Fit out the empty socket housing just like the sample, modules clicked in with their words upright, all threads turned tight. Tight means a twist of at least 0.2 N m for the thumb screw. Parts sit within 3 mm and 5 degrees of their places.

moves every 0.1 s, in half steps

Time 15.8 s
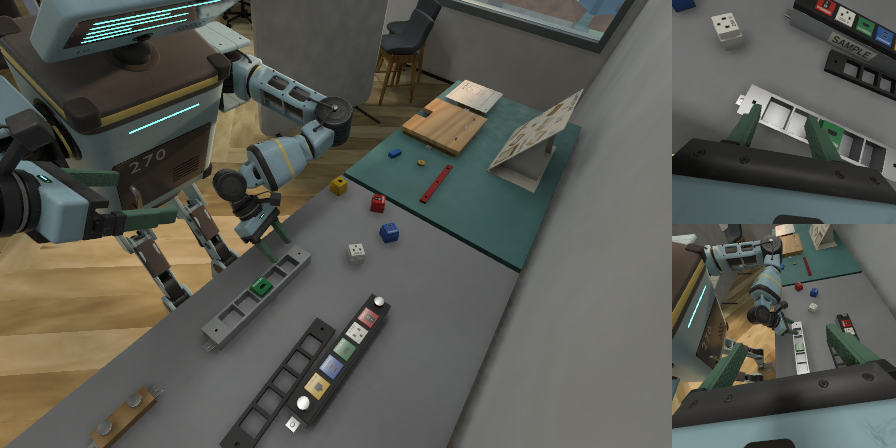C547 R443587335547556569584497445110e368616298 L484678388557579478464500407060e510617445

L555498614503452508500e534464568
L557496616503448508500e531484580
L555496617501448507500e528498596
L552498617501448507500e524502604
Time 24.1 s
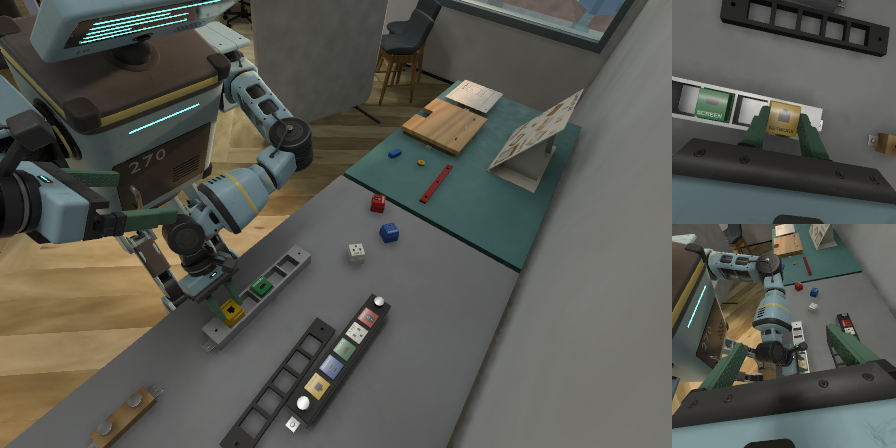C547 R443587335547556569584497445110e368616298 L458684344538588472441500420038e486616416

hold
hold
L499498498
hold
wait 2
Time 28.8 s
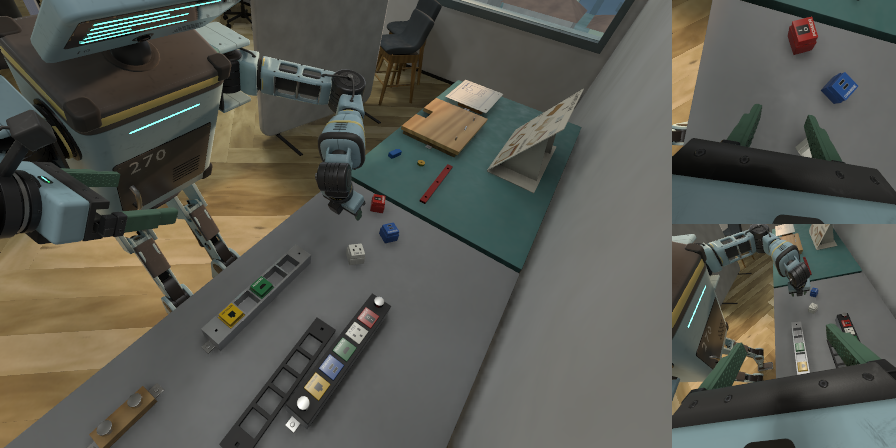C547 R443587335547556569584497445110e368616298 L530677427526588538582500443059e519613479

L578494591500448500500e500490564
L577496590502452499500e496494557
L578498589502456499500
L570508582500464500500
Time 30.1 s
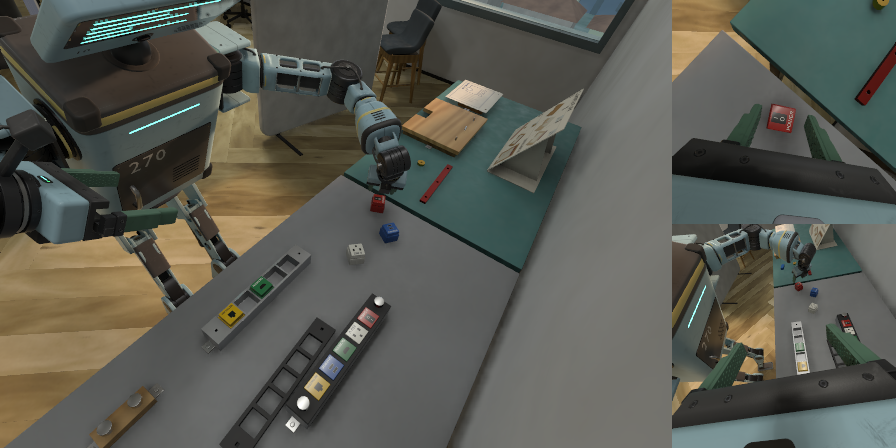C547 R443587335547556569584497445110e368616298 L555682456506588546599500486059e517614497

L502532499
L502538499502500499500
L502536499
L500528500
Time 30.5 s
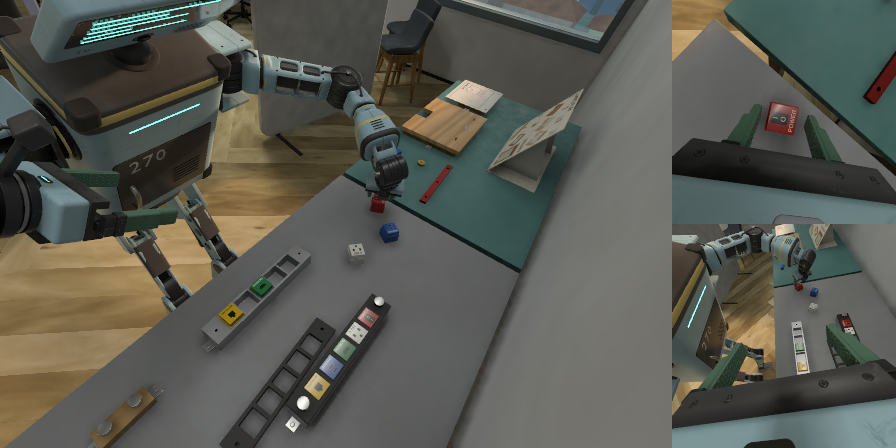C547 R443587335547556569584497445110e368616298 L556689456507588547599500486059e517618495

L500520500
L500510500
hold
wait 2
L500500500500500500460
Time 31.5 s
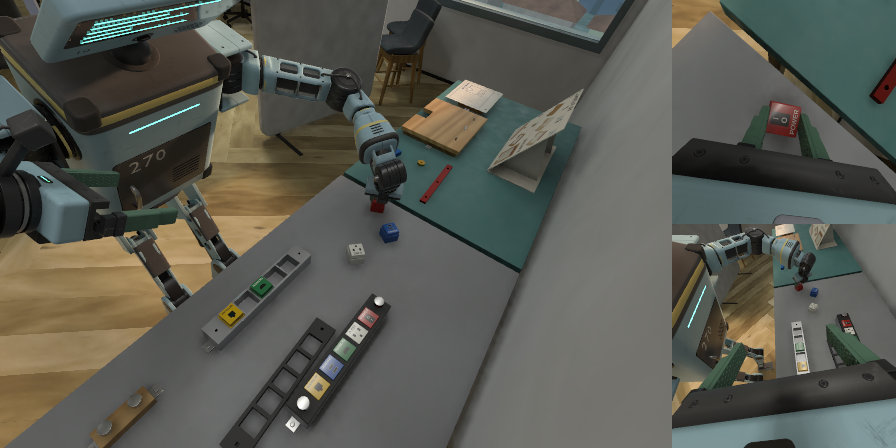C547 R443587335547556569584497445110e368616298 L556692456507588547599500486038e517619494

L500500500500500500490
L500488500500502500490
L500466500
L500446497500512500500
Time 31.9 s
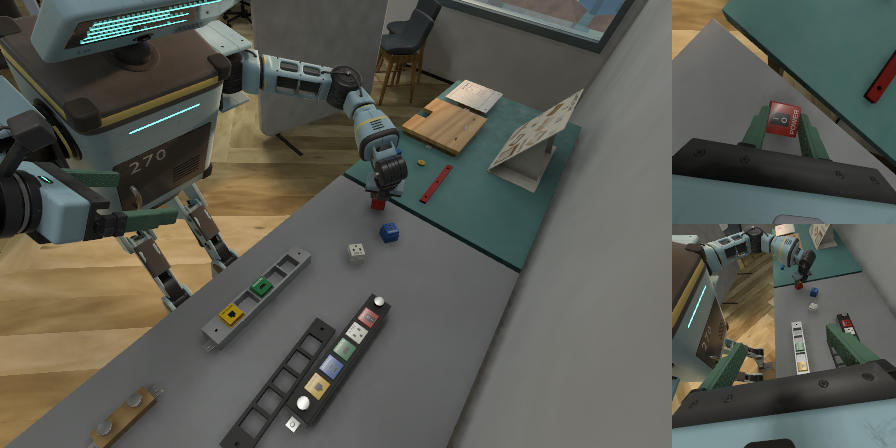C547 R443587335547556569584497445110e368616298 L556687456508588547599499484038e517617495

L501438494500530500500e501464520
L494438487500546500500
L482442474500556500500
L470454462501562502500
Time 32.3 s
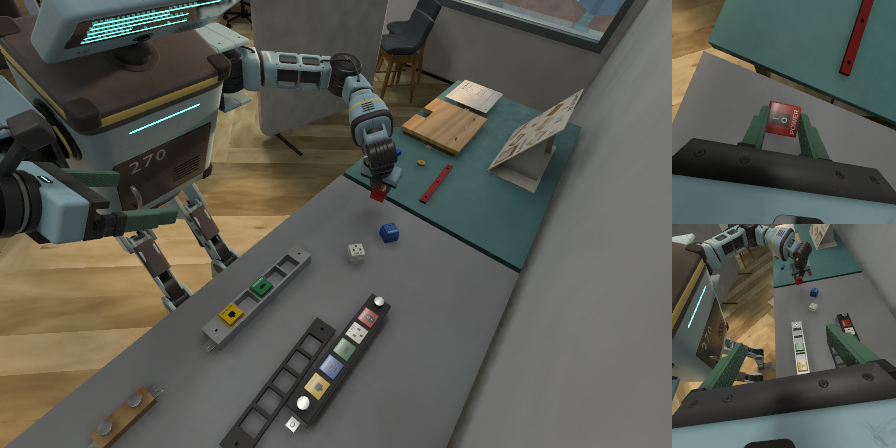C547 R443587335547556569584497445110e368616298 L553674452524588541586499450038e517610501

L464474452501566502500
L460490447500566500500
L459498448500566500500
L460500450500566500500e499492506
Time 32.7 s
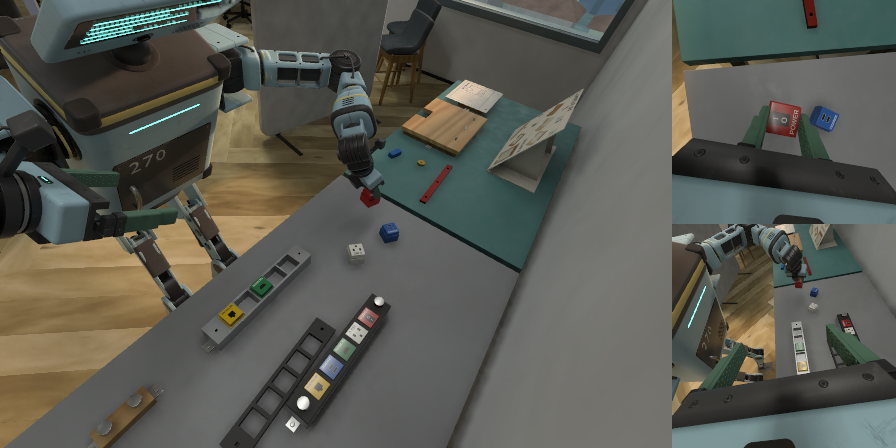C547 R443587335547556569584497445110e368616298 L545672442539588527556500417038e516609502

L460500450500566500500e499490506
L460500450500566500500e498496507
L461500451500566500500e497498510
L460500453500566500500e497496510
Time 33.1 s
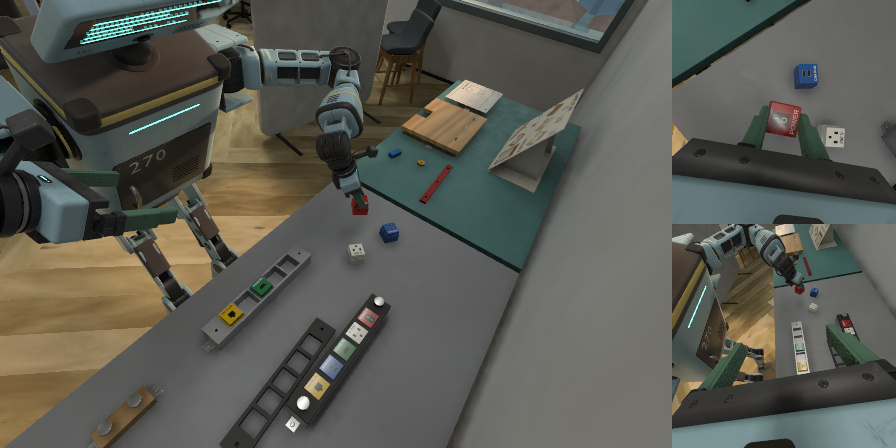C547 R443587335547556569584497445110e368616298 L536672430548588502503500400038e516607504

L460500453500566500500e497498510
L460500453500566500500e497498510
L458502454501566502500e498498507
L457500452500568500500e498498507
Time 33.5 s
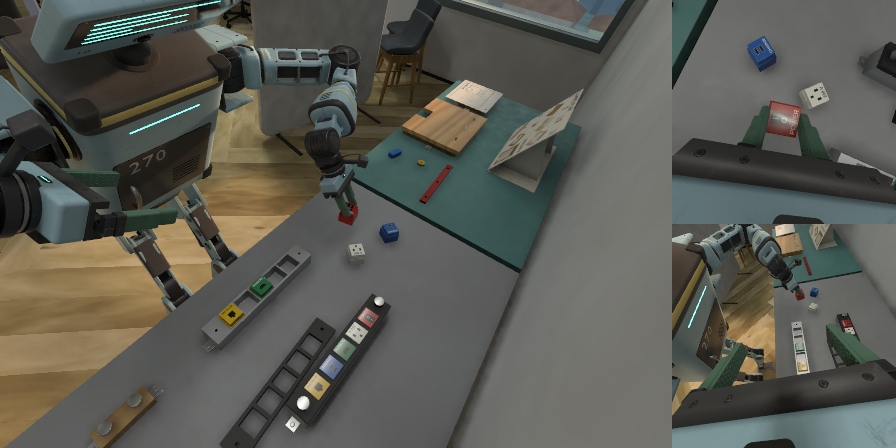C547 R443587335547556569584497445110e368616298 L527672420542588479454501411038e515607505

L455500454498568501500e498496507
L454500455498566501500
L454498455500566500500
L454500455500566500500
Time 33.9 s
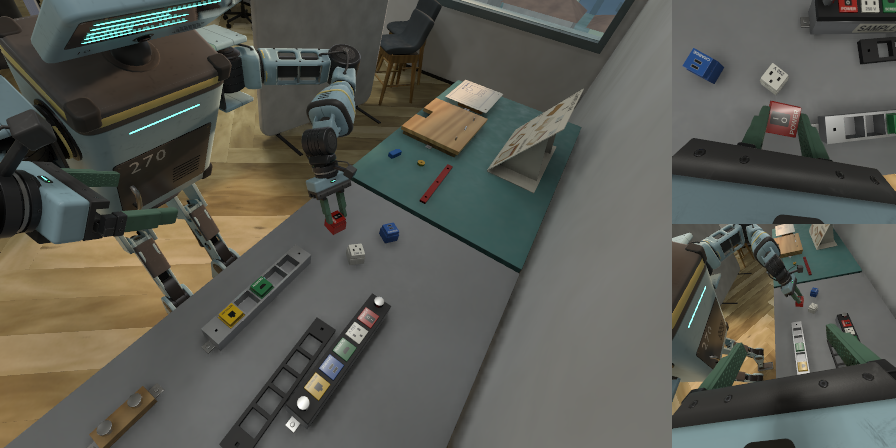C547 R443587335547556569584497445110e368616298 L518672411529588462420500440038e515607505

L451502455500566500500e505492481
L448500454500568500500
L448500454500568500500
L447500455500566500500
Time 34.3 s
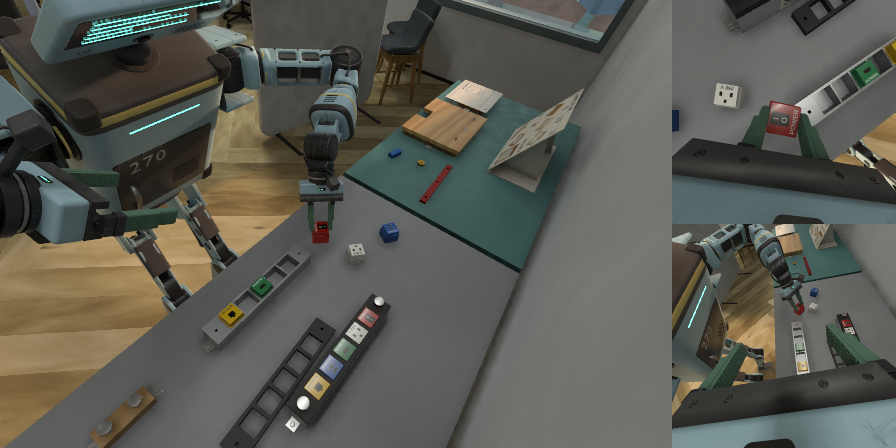C547 R443587335547556569584497445110e368616298 L507672401507588453401500486038e517605500

L443500454500566500500
L440500450500568500500e509494437
L439502449500568500500
L441506452500560500500
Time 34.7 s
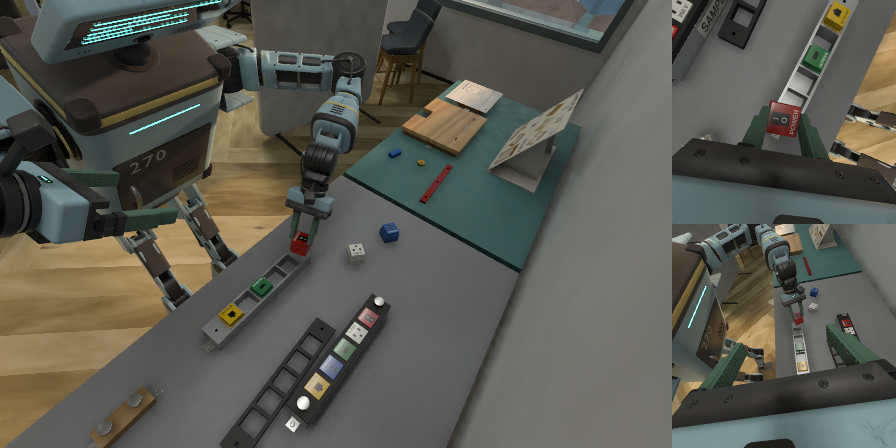C547 R443587335547556569584497445110e368616298 L494672390483588456407500536038e519605487

L446514458500550500500
L462524471500536500500
L480532485500518500500
L492530493
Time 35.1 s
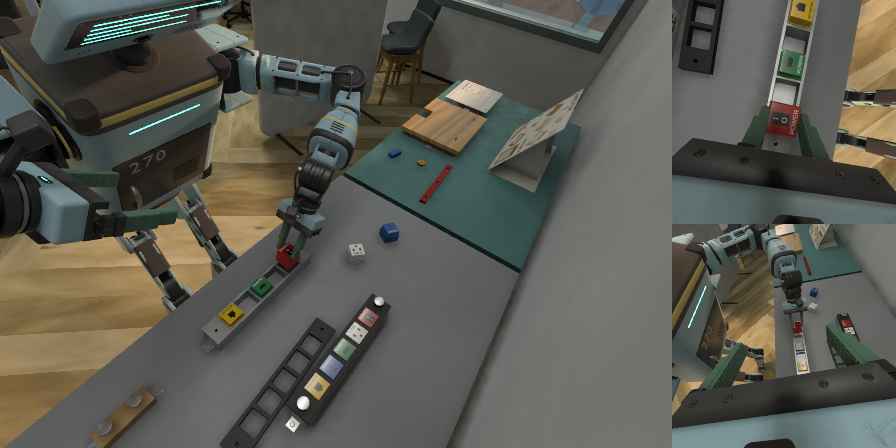C547 R443587335547556569584497445110e368616298 L485678383471588462420499560038e519609476

L499516498
hold
hold
hold
L501504504
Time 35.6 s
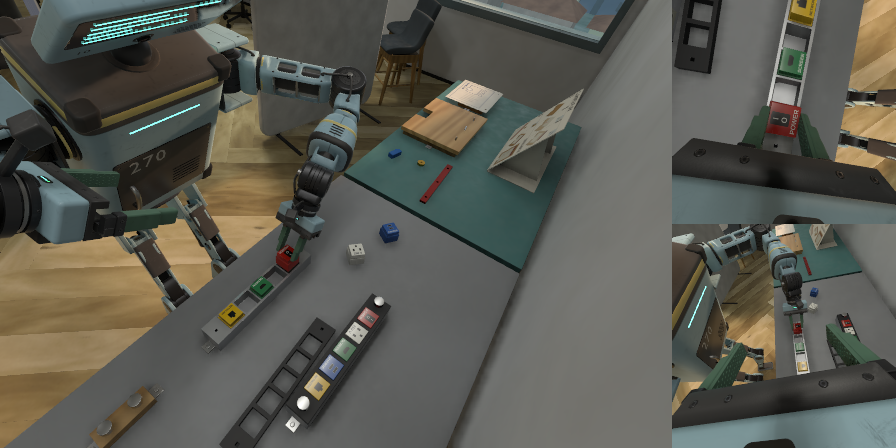C547 R443587335547556569584497445110e368616298 L485679383472588462420500559038e519610476

L502510506
L501514504498498501500
L500514500
L500514500
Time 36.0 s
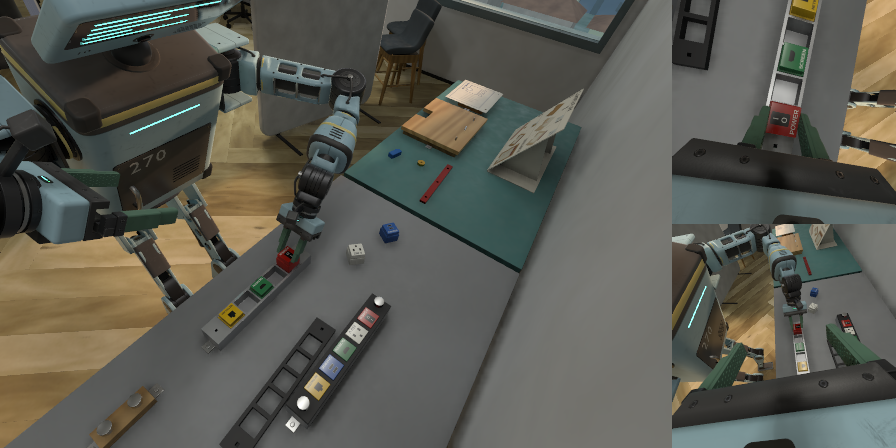C547 R443587335547556569584497445110e368616298 L486682384471588461419500559038e519612477

L500514500
L500512500
L500504500
hold
hold
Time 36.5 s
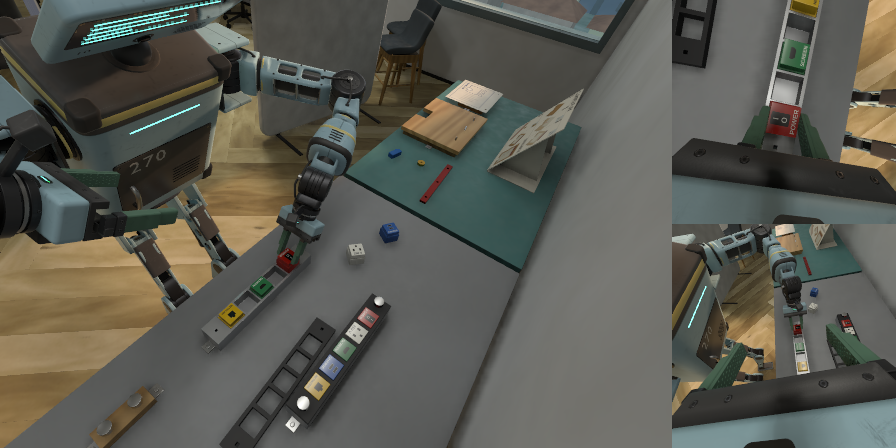C547 R443587335547556569584497445110e368616298 L486684384472588461419500559038e519613476

L500510500
L500524500e498504491
L500536500503500500500
L500544500
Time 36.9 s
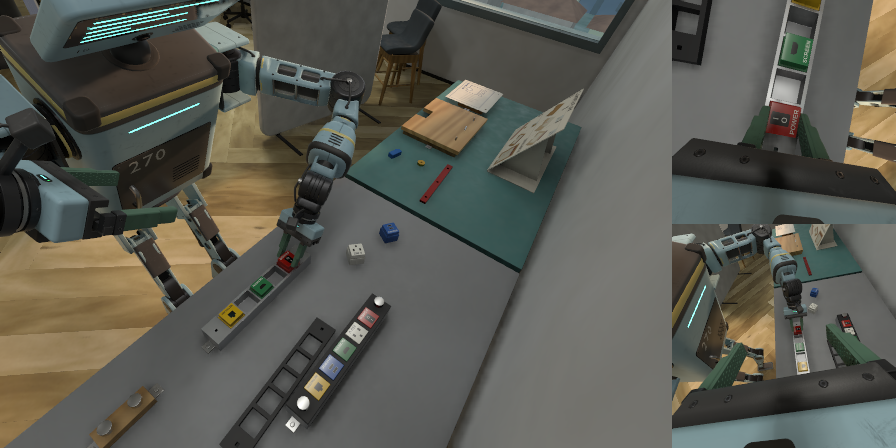C547 R443586335547556569584497445110e368616298 L486687384471588462419499559038e518613475

L500548500503500498500
L500556500
L500540500
L500538500
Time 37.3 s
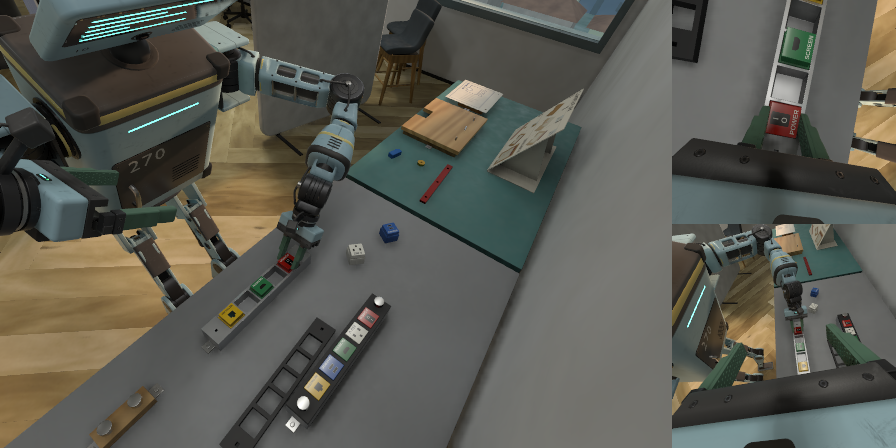C547 R442587336547556569584497445110e368616298 L486689384472588461419500559038e518615475

L500526500
L500512500503500500500
L500502500
L500496500501500502500
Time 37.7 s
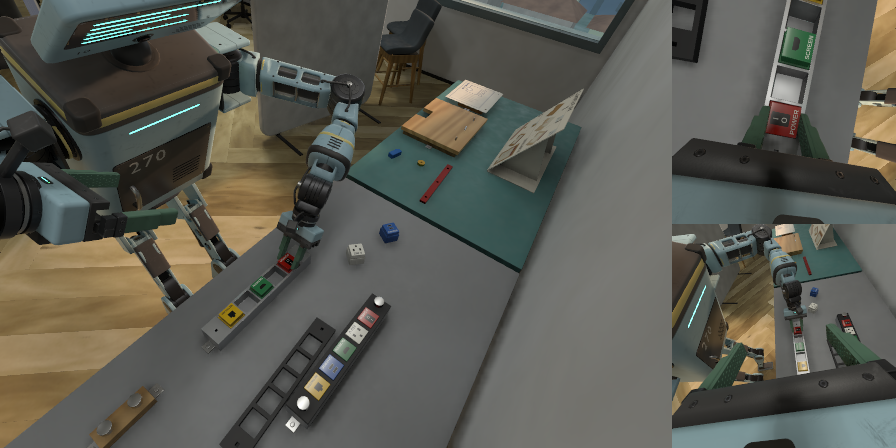C547 R443587335547556569584497445110e368616298 L486689384472588461419500559038e518615475

L500494500
hold
hold
L500494500500500500521
hold
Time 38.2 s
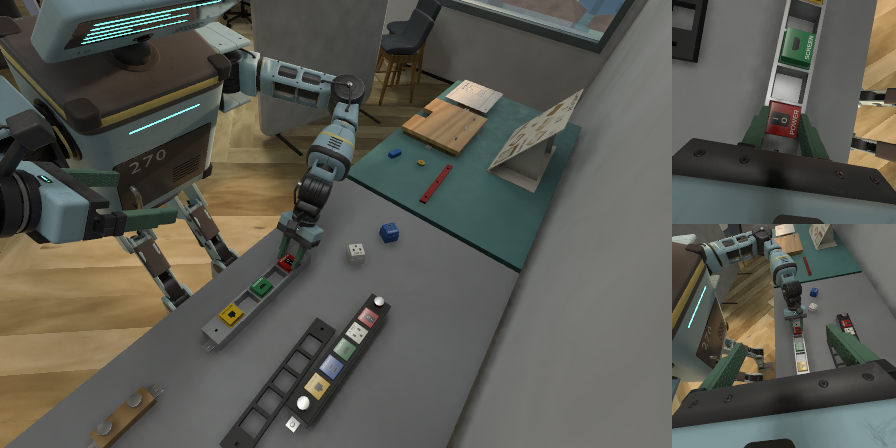C547 R443587335547556569584497445110e368616298 L486689384472588461419500559039e518615475

hold
hold
hold
hold
hold
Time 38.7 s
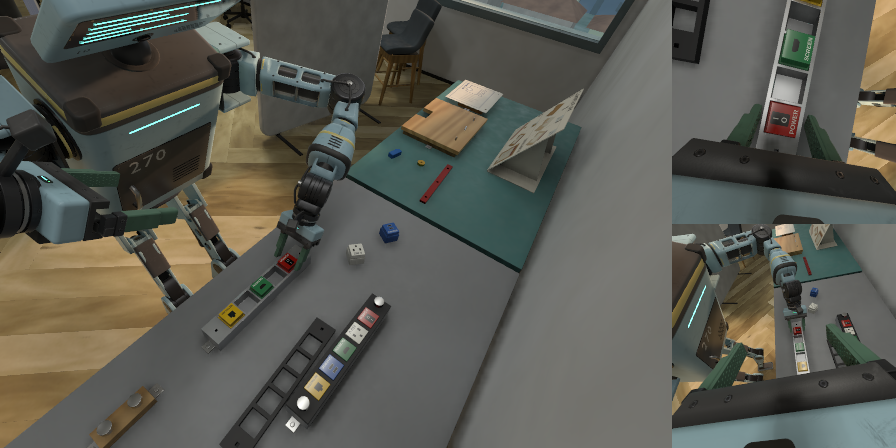C547 R443587335547556569584497445110e368616298 L486688384472588461419500559059e518615475

L504478502
L511458504501496502500
L521460504500482500500
L529474505500466500500
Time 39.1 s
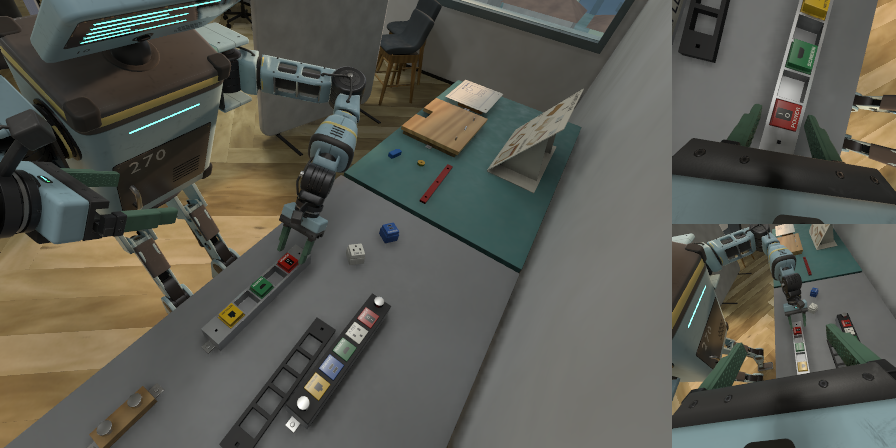C547 R443587335547556569584497445110e368616298 L489681385475588459414500551059e519611478

L539482507500448500500e501476524
L546486510500438500500
L547490508500434500500
L549494510500432500500
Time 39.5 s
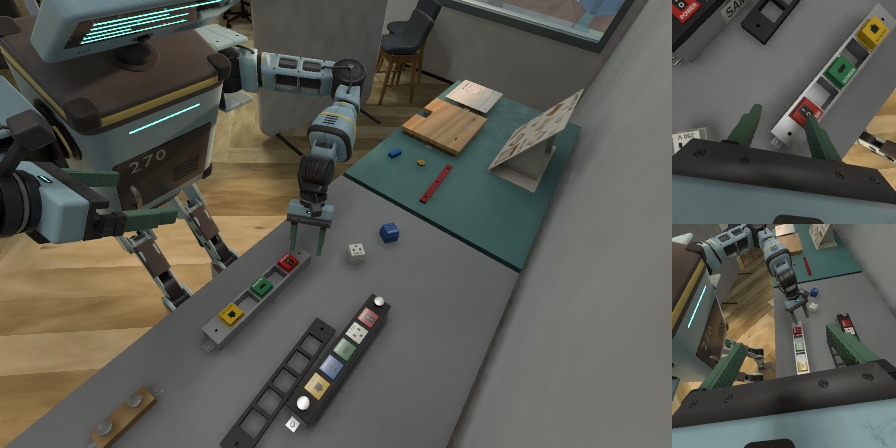C547 R443587335547556569584497445110e368616298 L499679386496588452400500507059e519608483

L546496510500432500500
L543496512500432500500e500504500
L543496512500432500500e501504494
L541496513500432500500e500506487
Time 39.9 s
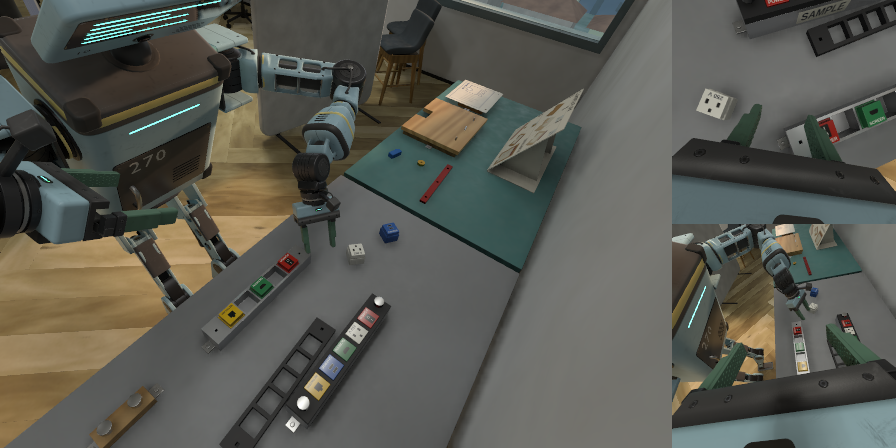C547 R443587335547556569584497445110e368616298 L508678389520588457409500458059e519609484

L540496514500432500500e501508482
L540496514500432500500e500506477
L540498514500432500500e500506474
L540496514500432500500e499504470
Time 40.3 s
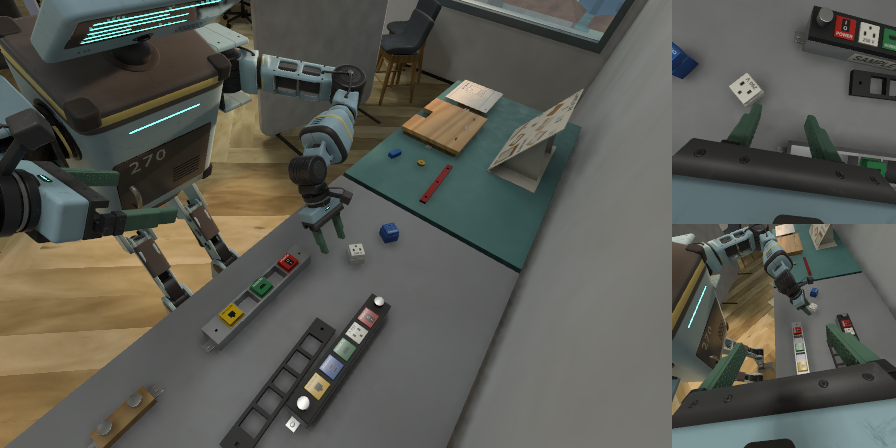C547 R443586335547556569584497445110e368616298 L516677392537588470437500422059e519610480

L539500517501432502500e499506470
L541498519500432500500e498504468
L540502522500434500500
L542504520500436500500
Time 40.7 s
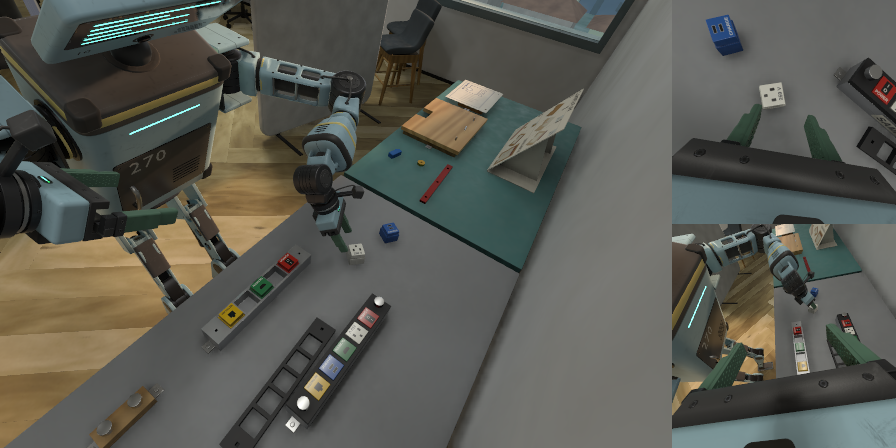C547 R443587335547556569584497445110e368616298 L526677397547588495489500401059e518612473

L539508517500442500500
L535514515500452500500
L530520512500470500500
L526524510500486500500
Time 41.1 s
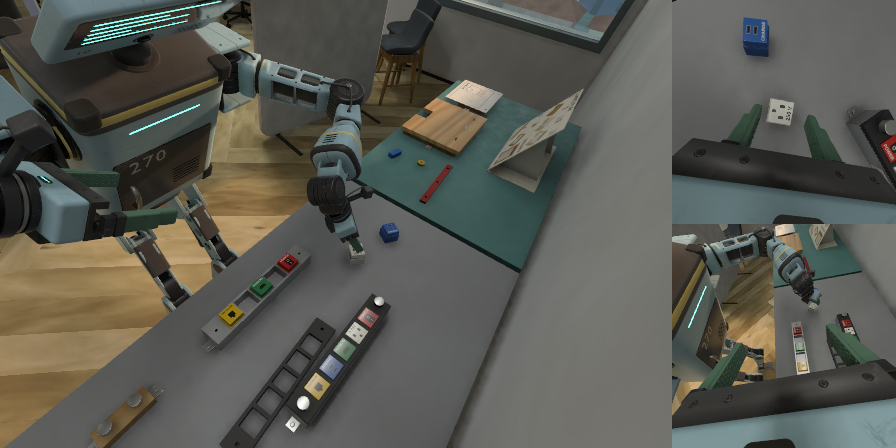C547 R443587335547556569584497445110e368616298 L534680400546588509519500402059e518615469

L515518506
hold
hold
hold
L503514500
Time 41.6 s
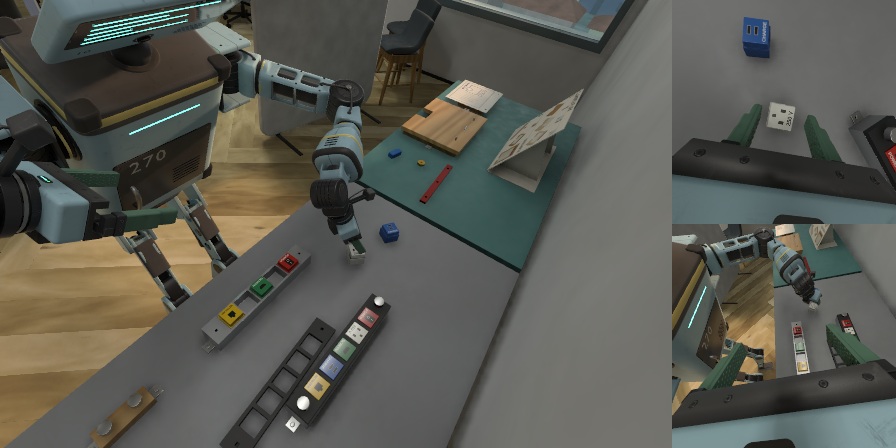C547 R443587335547556569584497445110e368616298 L535682400546588509520500402059e518616470

L503530500
L500538500503500500500
L500534500e497510490
L500526500500500500500
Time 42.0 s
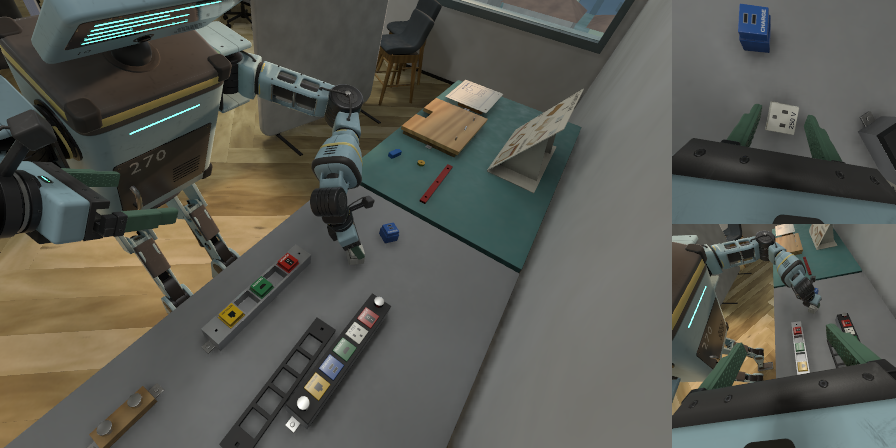C547 R443587335547556569584497445110e368616298 L535689400546588510520501402059e517619468

L502518499
L500510500
L500504500
hold
hold
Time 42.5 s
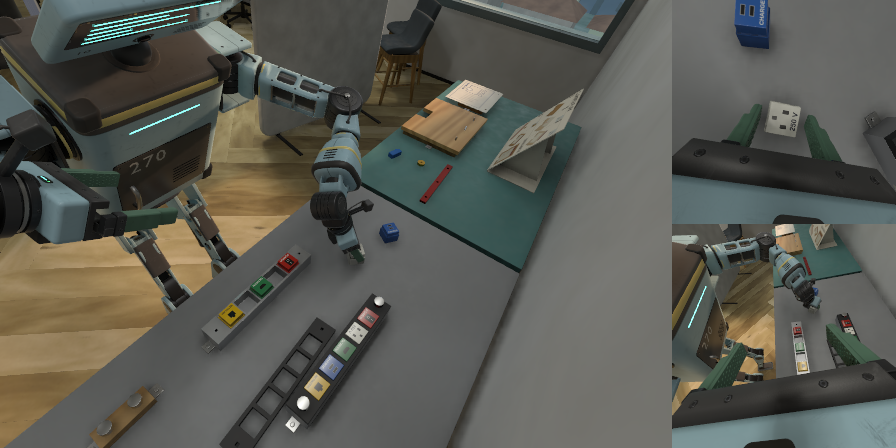C547 R443587335547556569584497445110e368616298 L535691400546588510520501402059e517620468

L500500500500500500460
L500500500500500500460
L500500500500500500460
L500500500500500500460
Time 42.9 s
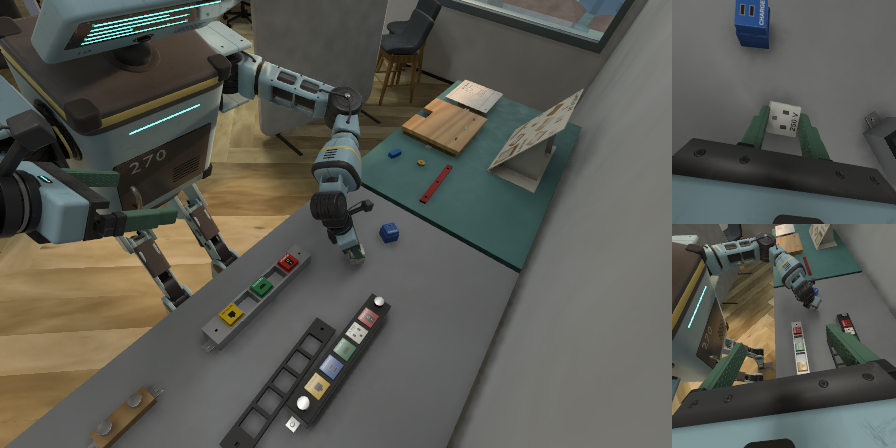C547 R443587335547556569584497445110e368616298 L535691400546588510520501402039e517620468

L500496500500500500490
L500476500500502500490
L500454500500506500490
L498442497500522500500
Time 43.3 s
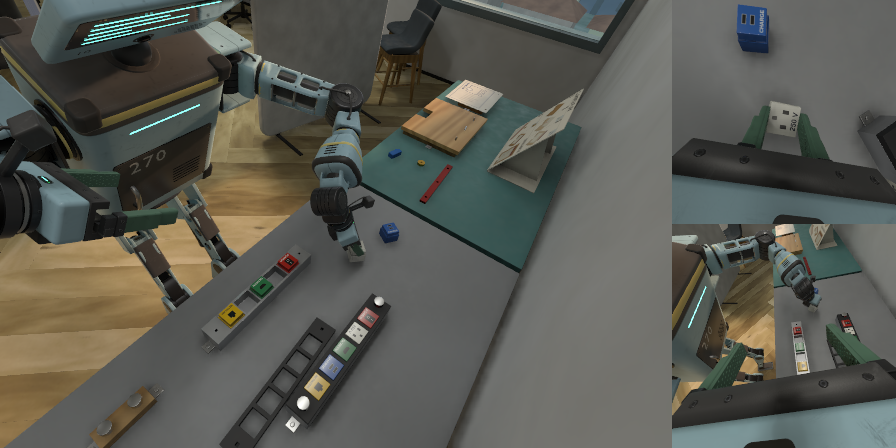C547 R443587335547556569584497445110e368616298 L535686400546588509518500402038e517618469

L493442491500538500500
L480446485500552500500
L467450478500564500500e505464532
L455464472500568500500
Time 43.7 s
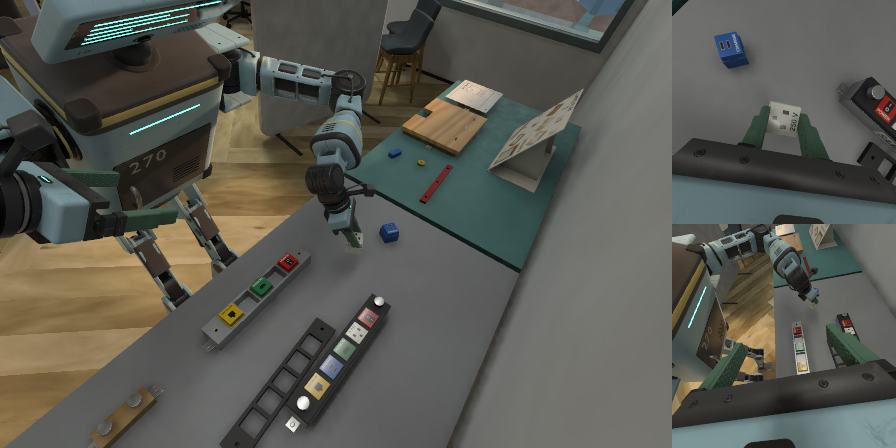C547 R443587335547556569584497445110e368616298 L531674397546588491480500402038e519610476

L448480470500566500500
L446492471500566500500
L445498470500568500500
L445500472500568500500e500492513
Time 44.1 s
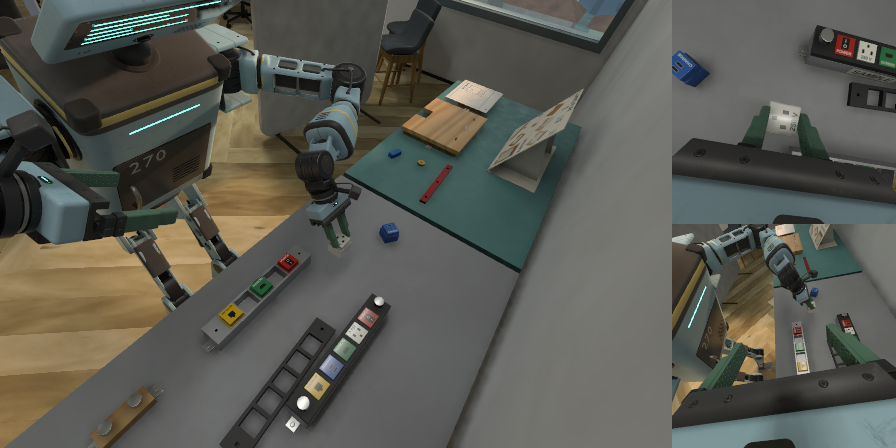C547 R443587335547556569584497445110e368616298 L519672390536588470435501424038e519609480

L446502474500568500500e500490510
L445500472500568500500e501492507
L442500475501568502500
L442498475500568500500
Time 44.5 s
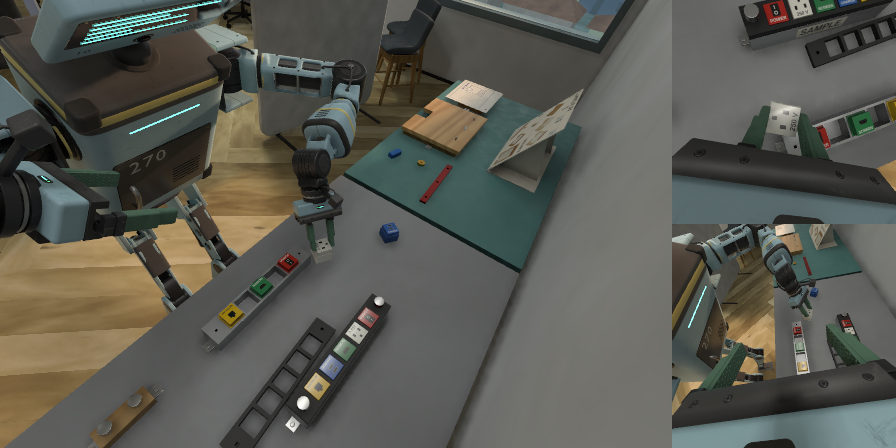C547 R443587335547556569584497445110e368616298 L507672385516588456406501466038e519607481

L443500476500566500500
L440502476500568500500
L437500476500568500500e498494468
L433502477500568500500
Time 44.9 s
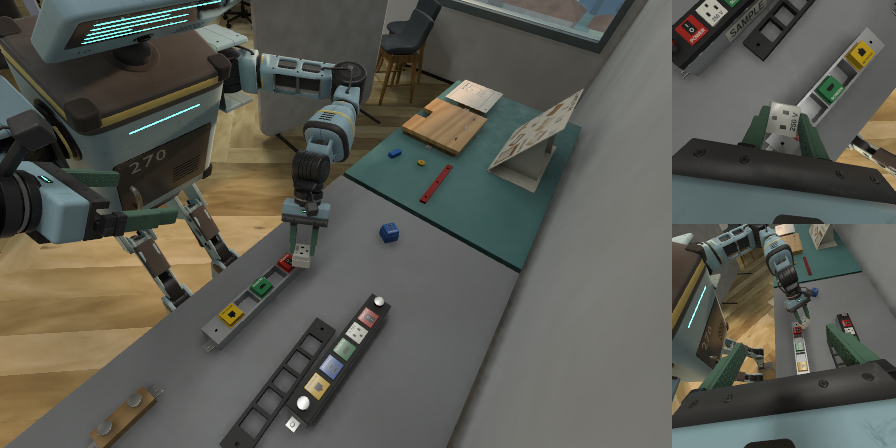C547 R443587335547556569584497445110e368616298 L494672379493588453401500516038e519607477

L433502477500566500500
L437512479500558500500
L447518481500546500500
L466528489500526500500
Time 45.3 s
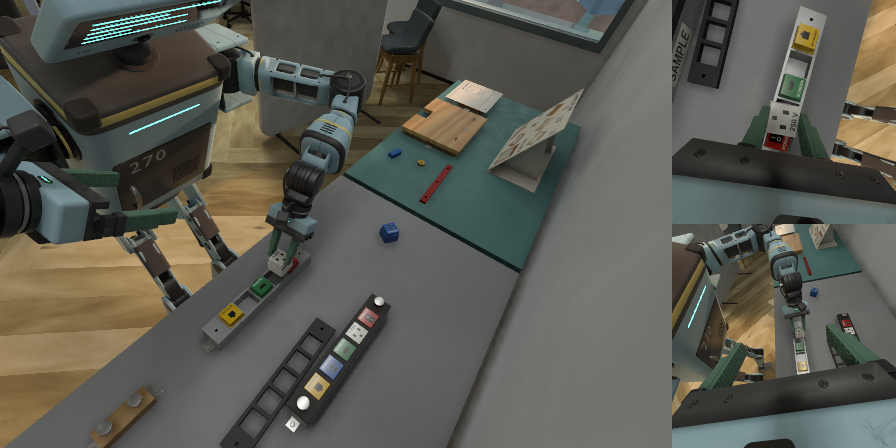C547 R443587335547556569584497445110e368616298 L480674375474588461417500556038e518609468

L486532496500510500500
L497522500
L500508500
hold
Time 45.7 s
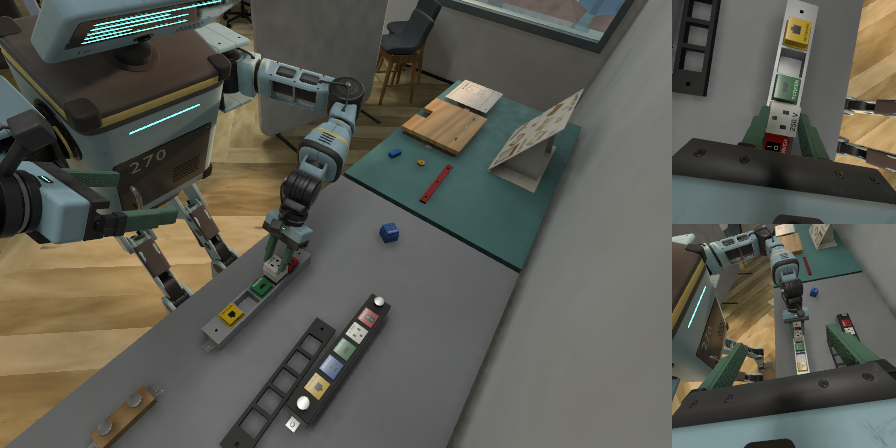C547 R443587335547556569584497445110e368616298 L479679374472588462420500560038e517612466

hold
L497506500
L497512500501498502500
L499514498
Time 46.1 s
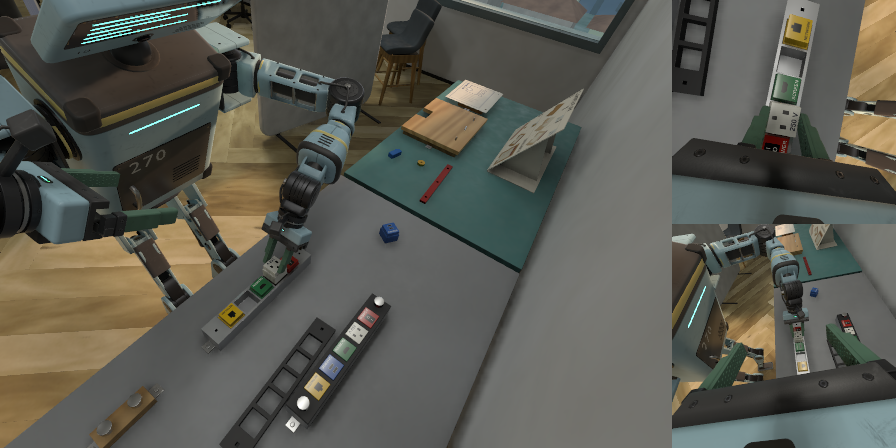C547 R443587335547556569584497445110e368616298 L478680374472588462419500559038e517613465

L499514498
L500516500
L500514500
L500514500
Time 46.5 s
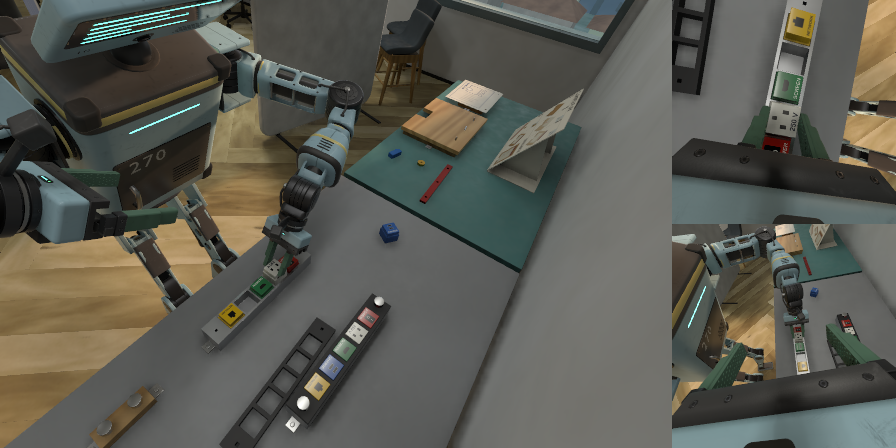C547 R443587335547556569584497445110e368616298 L478683374472588462419500559038e517615465

hold
hold
hold
L500510500
L500524500e498504494
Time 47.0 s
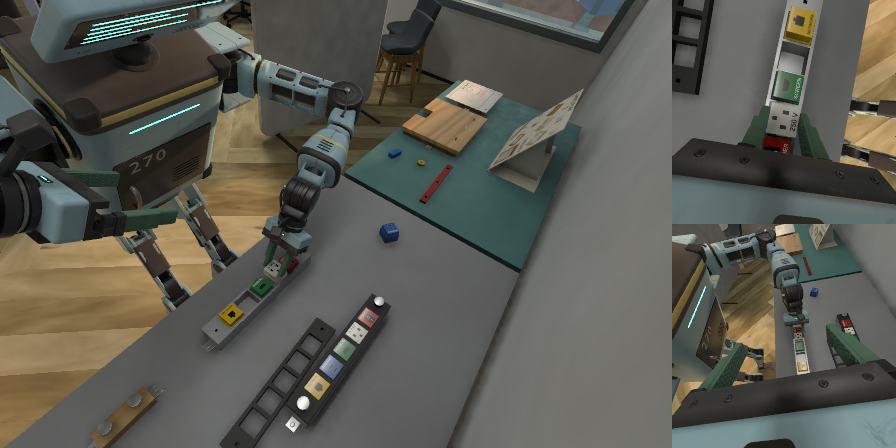C547 R443587335547556569584497445110e368616298 L478684374472588462419500559038e517615465

L498536501502500499500e497510490
L498544501
L498548501503500498500
L498548501
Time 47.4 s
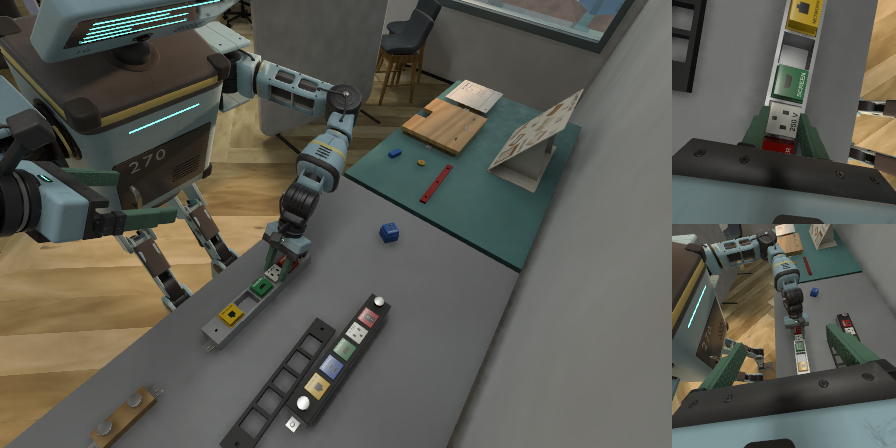C547 R443587335547556569584497445110e368616298 L478689374473588462419500559038e516617464

L498542501
L498540501
L498528501504500499500
L498516501503500500500
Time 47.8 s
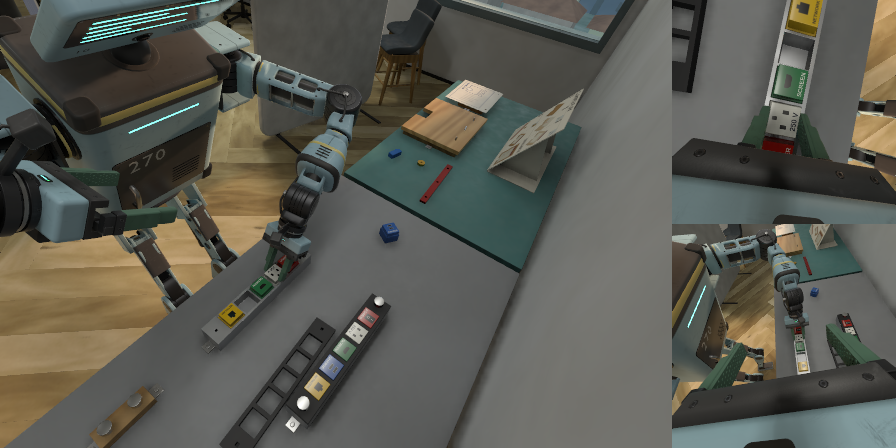C547 R442587335547556569584497445110e368616298 L478689374473588462419500559038e516617464

L498506501
L498500501
L499498498
hold
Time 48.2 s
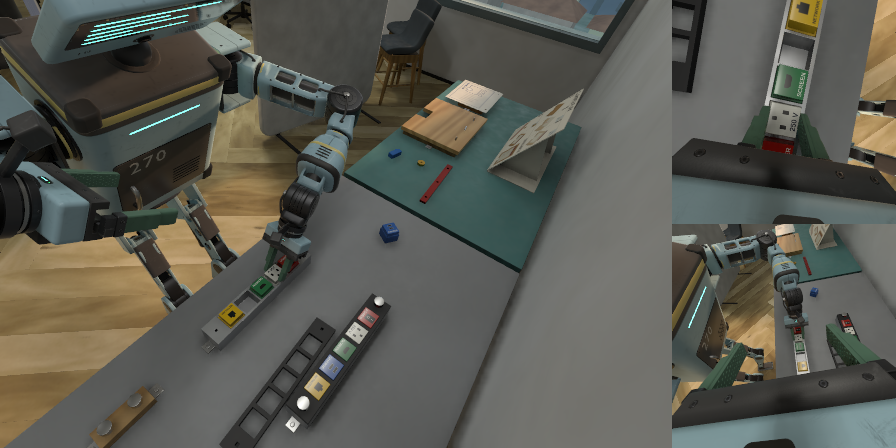C547 R443587335547556569584497445110e368616298 L478689374473588462419500559038e516618464

L500498500501500502500
hold
hold
L498498501500500500522
hold
